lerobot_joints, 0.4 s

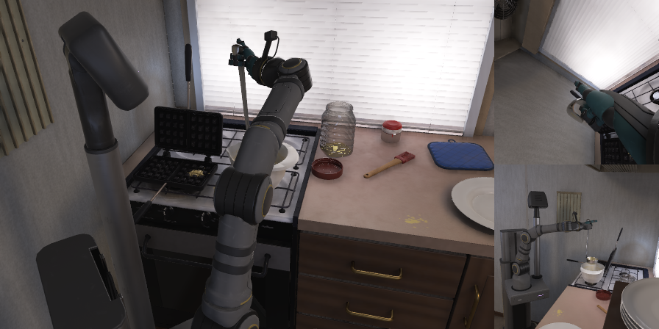R joints -24 11 15 65 75 67 34, 292 427 393, -75 66 11, 61 74 -29, 0, tips 53 81 67, 19 37 48, 4 39 46. Torso joints 425. Camera -168 -510 730, 42 74 -52, 86 -50 -3
{"j1.pos": -24.1, "j2.pos": 11.3, "j3.pos": 15.1, "j4.pos": 65.3, "j5.pos": 75.5, "j6.pos": 67.4, "j7.pos": 34.4, "grip.pos": 0, "thumb_x.pos": 53.4, "thumb_y.pos": 81.1, "thumb_z.pos": 66.5, "index_x.pos": 19.2, "index_y.pos": 36.8, "index_z.pos": 48.0, "middle_x.pos": 4.2, "middle_y.pos": 38.6, "middle_z.pos": 45.8, "t1.pos": 424.6}

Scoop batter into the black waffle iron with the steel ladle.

{"j1.pos": -23.3, "j2.pos": 14.9, "j3.pos": 14.2, "j4.pos": 60.1, "j5.pos": 74.5, "j6.pos": 68.6, "j7.pos": 39.2, "grip.pos": 0, "thumb_x.pos": 54.5, "thumb_y.pos": 80.5, "thumb_z.pos": 66.5, "index_x.pos": 19.2, "index_y.pos": 39.9, "index_z.pos": 45.9, "middle_x.pos": 4.2, "middle_y.pos": 41.9, "middle_z.pos": 43.9, "t1.pos": 424.6}
